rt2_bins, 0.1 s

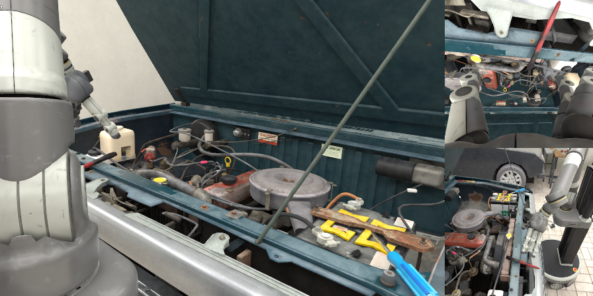R 396 480 1044, 46 9 -88, -11 99 4, 152, tips 0 -93 176, 30 125 157, 0 91 178, -30 123 158. Camera -61 -403 1228, 74 62 -25, 65 -76 4

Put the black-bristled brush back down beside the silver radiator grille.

1 128 128 128 128 128 128 0 128 128 128 128 128 128 128 128 128 128 128 128
